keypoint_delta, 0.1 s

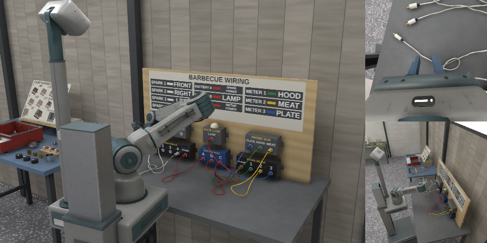R -227 671 1768, -38 92 6, 15 0 99, 32. Camera 773, 0 27 96, 100 2 0

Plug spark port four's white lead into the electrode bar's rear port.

R483502490500493470468493470
